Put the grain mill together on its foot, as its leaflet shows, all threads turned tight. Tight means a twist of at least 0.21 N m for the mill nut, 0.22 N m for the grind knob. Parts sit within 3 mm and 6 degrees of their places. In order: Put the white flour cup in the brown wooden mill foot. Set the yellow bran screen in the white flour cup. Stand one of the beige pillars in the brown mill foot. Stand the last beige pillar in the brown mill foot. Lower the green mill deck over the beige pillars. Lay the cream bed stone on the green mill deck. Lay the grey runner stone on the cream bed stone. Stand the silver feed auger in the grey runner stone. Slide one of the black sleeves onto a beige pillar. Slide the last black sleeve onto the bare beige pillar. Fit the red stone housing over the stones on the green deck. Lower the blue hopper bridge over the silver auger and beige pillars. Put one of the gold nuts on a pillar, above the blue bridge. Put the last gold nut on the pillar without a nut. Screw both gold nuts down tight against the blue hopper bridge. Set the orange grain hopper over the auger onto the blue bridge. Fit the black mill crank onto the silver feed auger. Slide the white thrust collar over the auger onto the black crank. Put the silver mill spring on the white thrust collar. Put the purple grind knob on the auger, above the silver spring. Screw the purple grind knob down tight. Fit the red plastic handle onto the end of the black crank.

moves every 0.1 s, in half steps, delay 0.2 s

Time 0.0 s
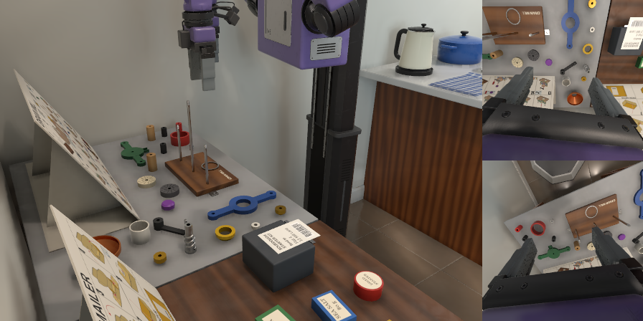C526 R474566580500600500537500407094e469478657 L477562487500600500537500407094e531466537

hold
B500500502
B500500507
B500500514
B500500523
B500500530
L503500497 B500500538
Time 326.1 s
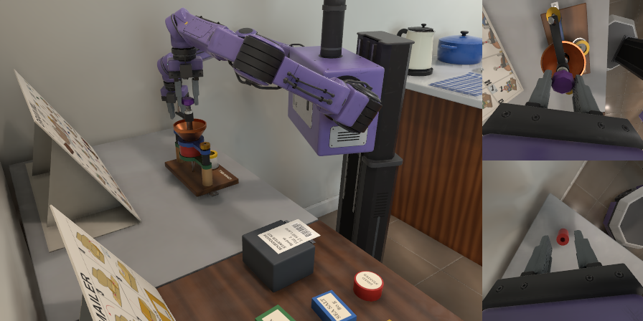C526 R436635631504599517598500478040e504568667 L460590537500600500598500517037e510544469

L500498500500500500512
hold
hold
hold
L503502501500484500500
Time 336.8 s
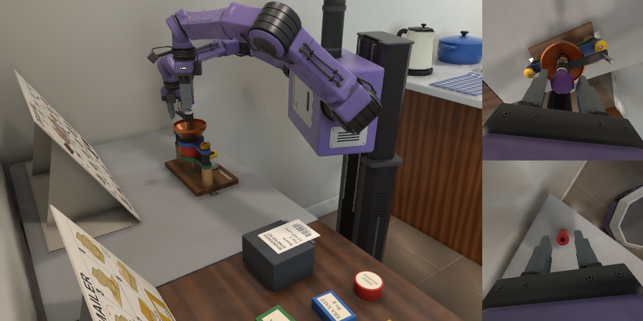C526 R436635631504599517598500478040e504568667 L461591537500600500489500599049e519530477

L500500500500364500500
L500500500500364500500
L500500500501364502500
L500498500501364502500
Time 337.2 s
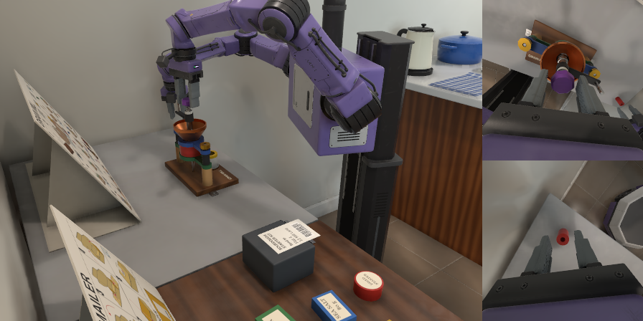C526 R436635631504599517598500478040e504568667 L461591537500600500422500562049e524523483

L500498500500380500460
L501498497500420500460
L500500500500460500460
L502500499500488500490
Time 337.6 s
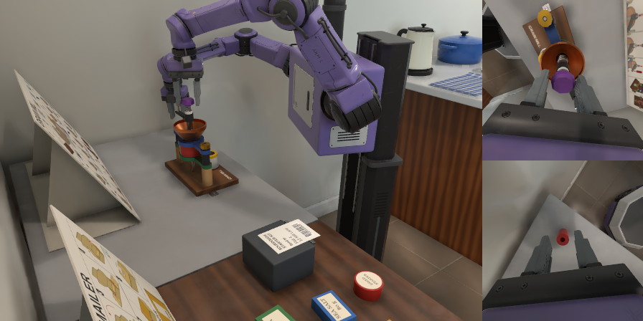C526 R436635631504599517598500478040e504568667 L460590537500600500400500493037e530519492

L502500499500510500490
L502500499500542500490
L502500499500572500500
L502500499500592500500
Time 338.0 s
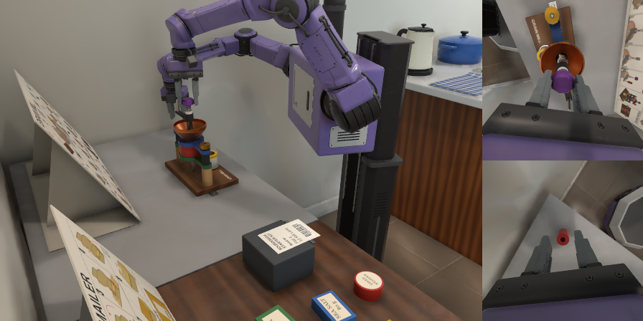C526 R436635631504599517598500478040e504568667 L460590537500600500401500485037e531518494

L502500499500598500500
L502500499500600500500
L502500499500600500500
L502500499499600498500
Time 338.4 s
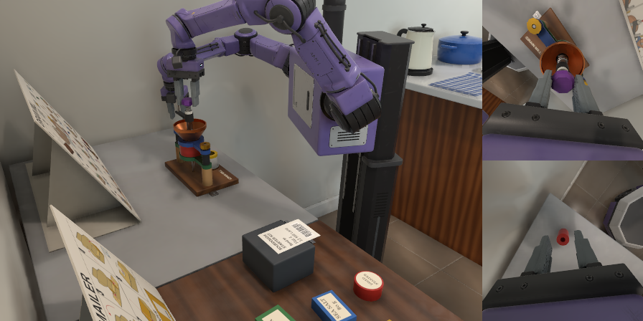C526 R436635631504599517598500478040e504568667 L460590537499600500406500535037e528520489

L502500499499598498500
L499500498499598498500e472532464
L500500500500598500500
L500500500500600500500
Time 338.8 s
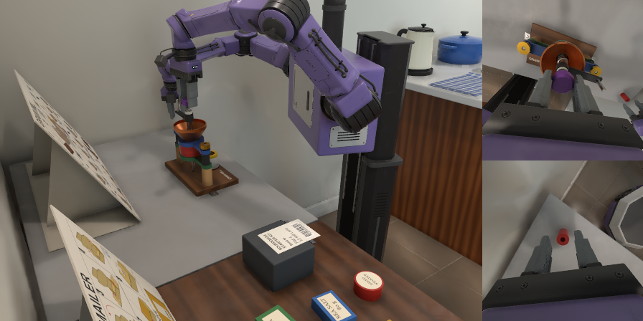C526 R436635631504599517598500478040e504568667 L461591537500600500440500580037e524523483

L500500500498600501500
L500500500498600501500
L500498500498598501500
L500498500498598501500
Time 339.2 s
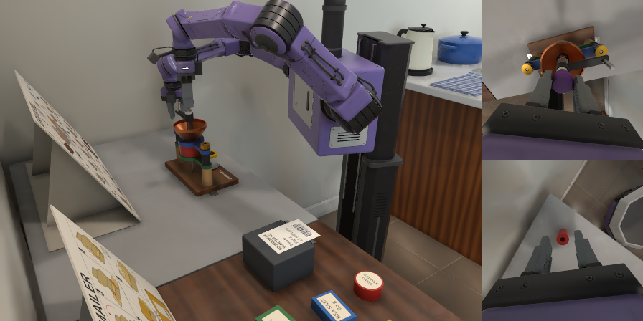C526 R436635631504599517598500478040e504568667 L461591537500600500493500600037e520529477

L500498500498598501500e475538478
L500498500498600501500
L500498500500600500500
L500498500500600500500
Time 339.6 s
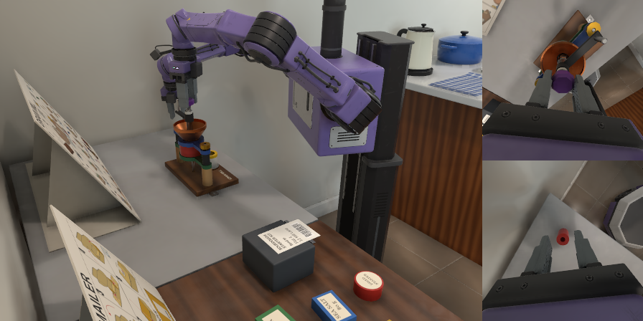C526 R436635631504599517598500478040e504568667 L461591537500600500548500588037e516534473

L500500500500500500500
hold
hold
hold
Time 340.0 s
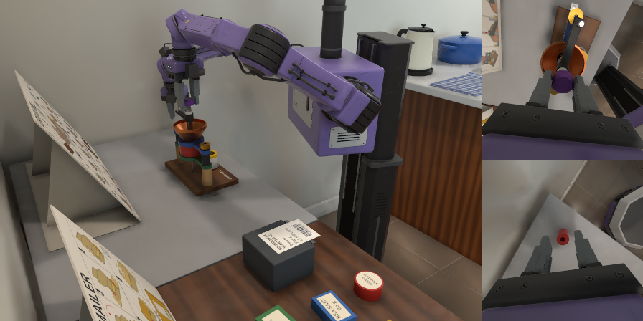C526 R436635631504599517598500478040e504568667 L461591537500600500575500567037e513539471

hold
L500500500500500500500
L500500500500514500500
L500500500500530500500
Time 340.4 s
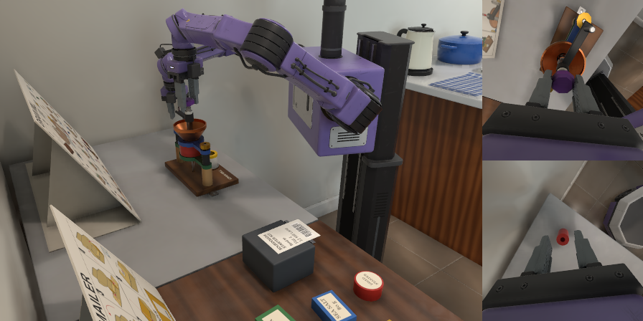C526 R436635631504599517598500478040e504568667 L461591537500600500566500575037e514537472

L500500500500542500500
L500500500500546500500e488522492
L502500499500534500500
hold
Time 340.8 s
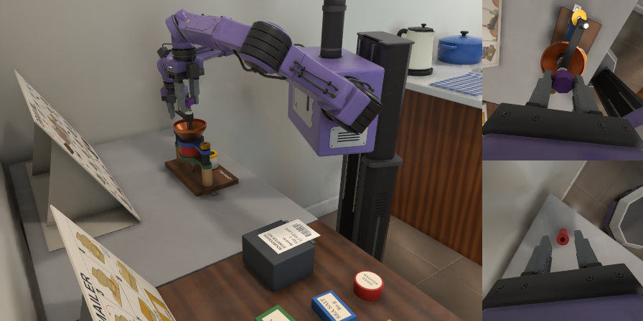C526 R436635631504599517598500478040e504568667 L461591537500600500576500565037e513538471

hold
hold
R500520500
R498542501500498500500
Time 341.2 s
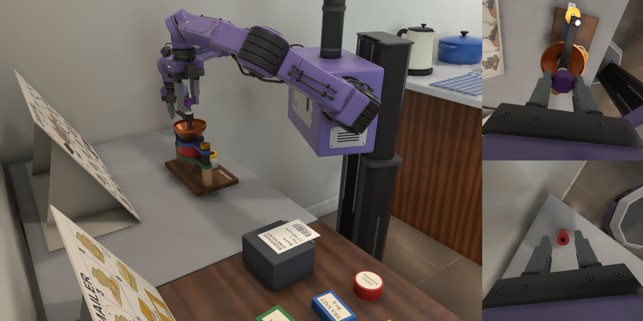C526 R436635631504599517598500478040e504569667 L461591537500600500583500556037e512540470

R498554501
R500550500
R500532500
hold
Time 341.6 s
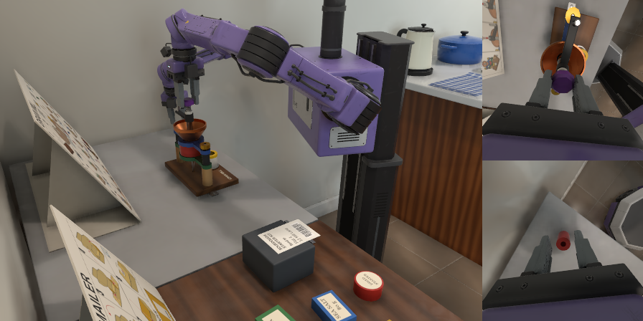C526 R435641631504599517598500479040e503570667 L461591537500600500583500556037e512540470

hold
R502498499501500502460
R502498499
hold
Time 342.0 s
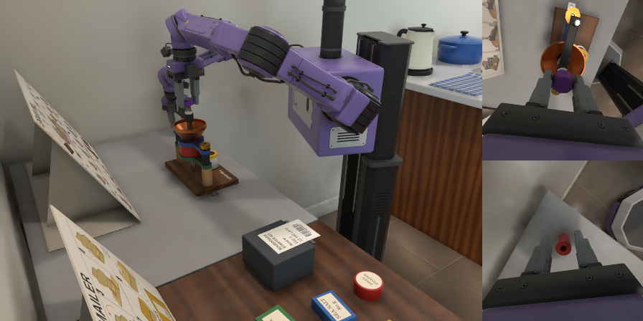C526 R435644631504599517598500479038e502571666 L461591537500600500583500556037e512540470

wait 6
R502498499
hold
hold
R501474497 L502500499498502501512
R500448496499500498500 L502496499
R503416486 L500476500
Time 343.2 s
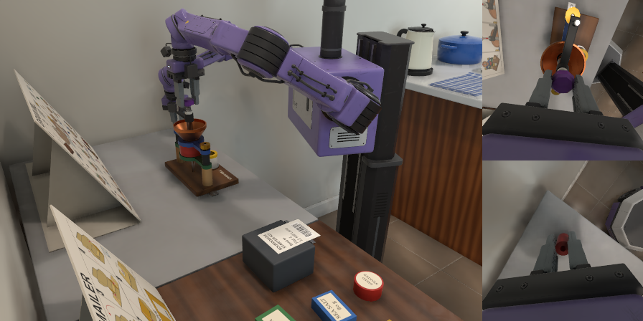C526 R436644631503598517598501479022e503571666 L461591537500600500583500556037e512540470

R504398474e499466492 L501454497
R506384463e497462488 L504440474
R509378455 L511440445
R509374450 L517458408
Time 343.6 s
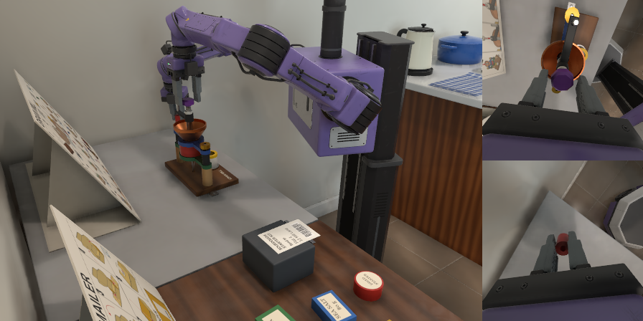C526 R436633630504599517598500479022e503567666 L461588537500600499584501555049e513539471

R508372449 L521478382
R508372449 L523494366
R506374449e492438462 L523500362e552522399
R508376449e493438457 L523500366e553528405
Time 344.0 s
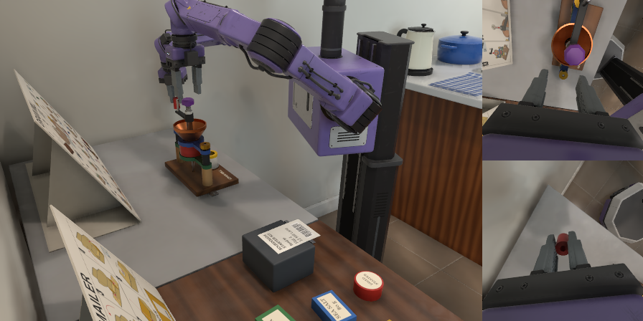C526 R437613622504599517598500479022e502559663 L463580525499600500584501555049e519536463

R508378449e495436452 L521500373
R510384437e495432443 L519500387
R513394425e496432434 L517500408
R515416404e492438425 L511500441
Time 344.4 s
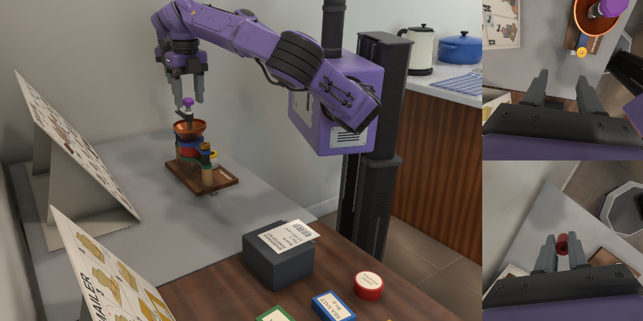C526 R438592614504599517598500479022e501548656 L466580503499600500584501555049e527540446

R518438390e489448420
R519466377e483460416 L501500491
R519486372e481470417
R520502369e479480415
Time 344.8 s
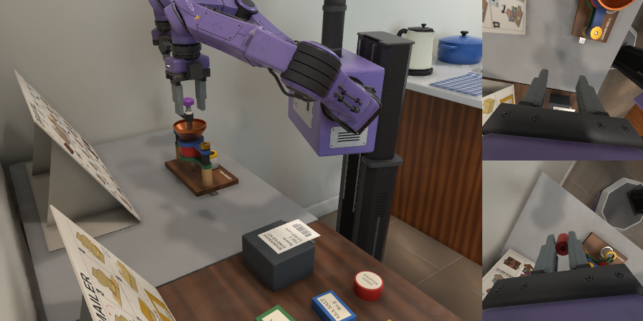C526 R441576599504598517598500479022e500538644 L469580491499600500584501555049e533543440

R522512369e479488415
R522524369e478496414
R521530373e479502415
R518534385498502501500e481506421
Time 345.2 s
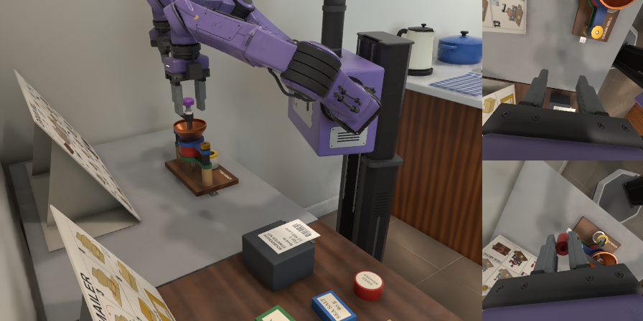C526 R444575578504598517598500479022e497533630 L468580490500600499584501555049e533543440

R515534400e482510429
R512528421
R509522440
R505514465
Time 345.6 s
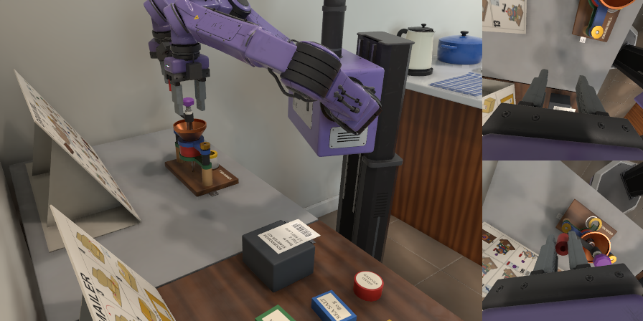C526 R447580558504598517598500478022e494534616 L468580490500600499584501555049e533543440

hold
R501502497
hold
hold
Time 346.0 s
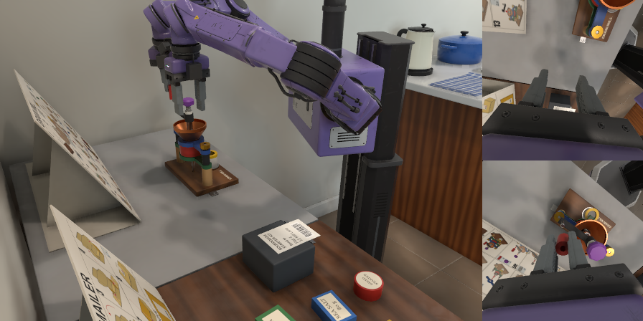C526 R448583550504598517598500478022e493535610 L468580490500600500584501555049e533543440

hold
R506502515
R510506528
R514506538
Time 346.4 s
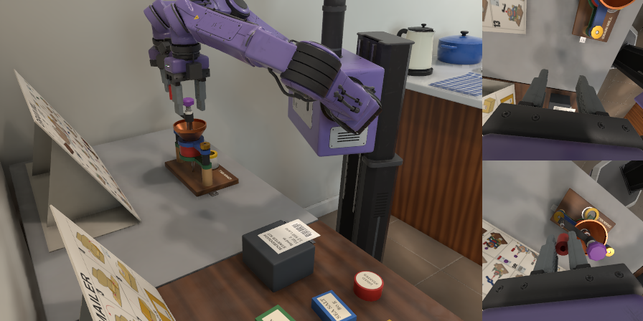C526 R448583550504599517598500478022e493535610 L468580490500600500584501555049e533543440

R512506534
R508504523
hold
hold
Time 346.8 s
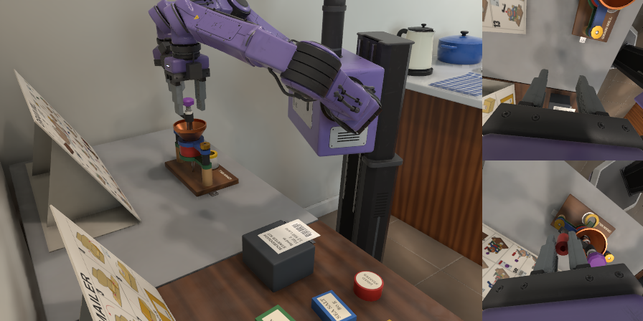C526 R450584556504599516598500478022e493534616 L468580491500600499584501555049e533543440

hold
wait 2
R503502501
R503506501501500502500
R503508501
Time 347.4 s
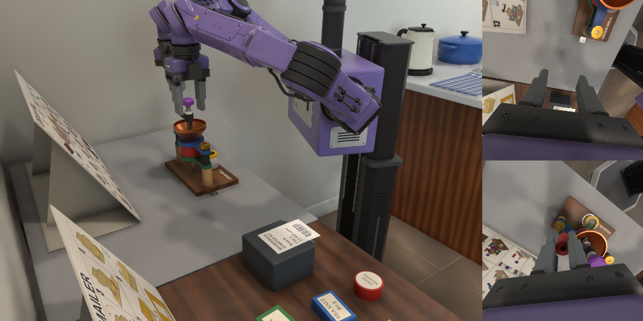C526 R450584556504599517598500478022e494534617 L468580491500600499584501555049e533543440

R500508500
R500506500
hold
R500500500
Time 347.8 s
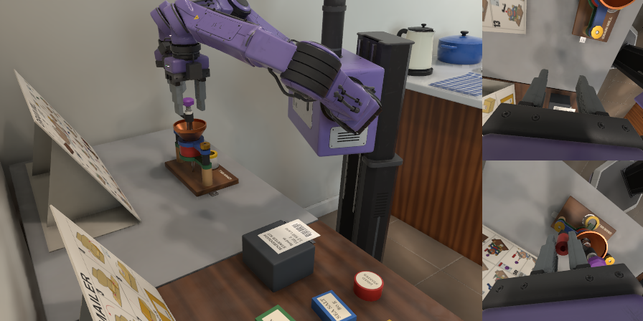C526 R451585556503599517598501478022e494534618 L468580490500600500584501555049e533543440

hold
hold
hold
hold
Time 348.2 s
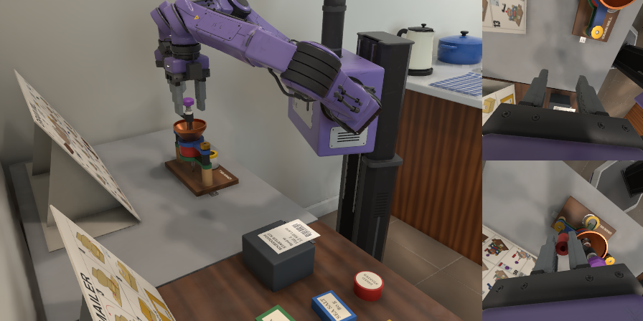C526 R451585556503598517598501478022e494534618 L468580490500600500584501555049e533543440

hold
R500502500
R498504501499500498500
R498506501
hold
R500500500
hold
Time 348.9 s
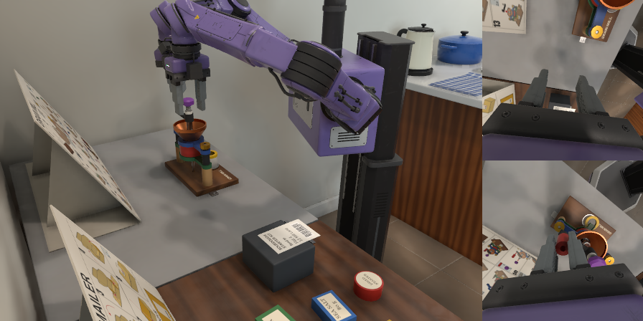C526 R451585556504599517598500478022e494534618 L469579491500600499584501555049e533543440

hold
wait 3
R497502499501500502500
R495504498
R497504497
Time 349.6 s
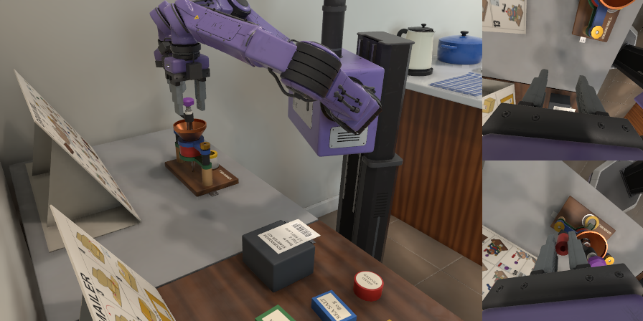C526 R451585556504599517598500478022e494534618 L468580490500600500584501555049e533543440

R501504497
R504504498
R505502502
R504500505
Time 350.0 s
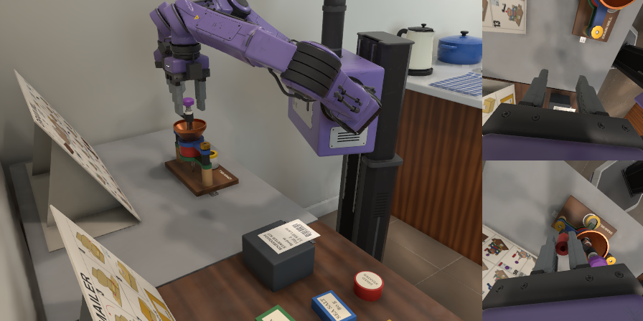C526 R450586556503598517598501478022e494534617 L468580490500600500584501555049e533543440

hold
R501498506
hold
R499498503
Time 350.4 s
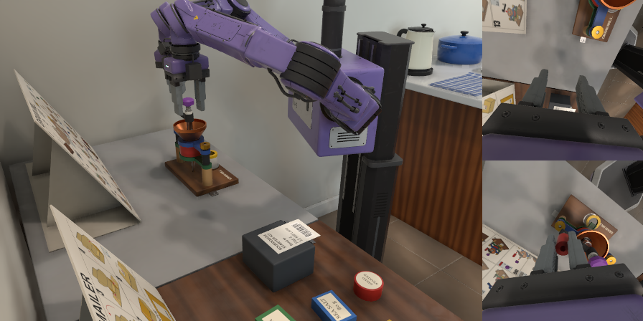C526 R450586556502599517598501478022e494534618 L468580490500600500584500555049e533543440

R500500500
hold
R503500501
hold
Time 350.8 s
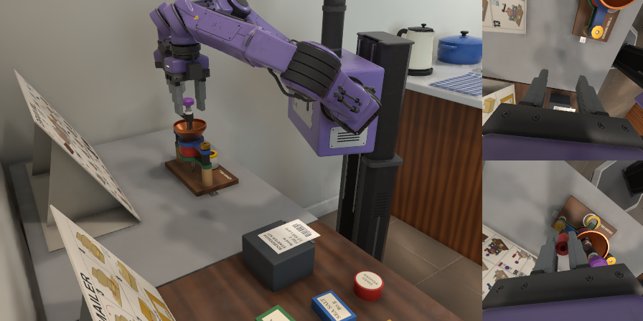C526 R450586556503599517598501478022e494534618 L468580490500600500584501555049e533543440

hold
hold
R503522501501500497500
R503542501
R503554501
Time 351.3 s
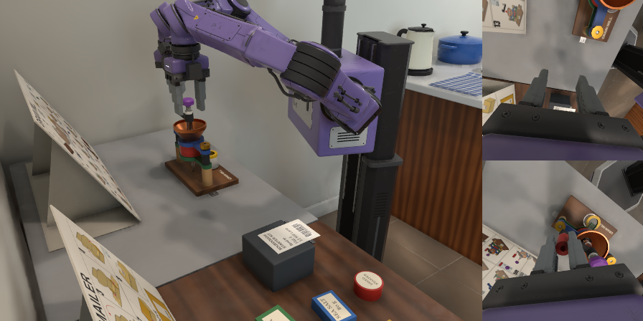C526 R450586556503599517598501478022e494534618 L468580490500600500584501555049e533543440

R503548503
R503532503501500497500
hold
hold
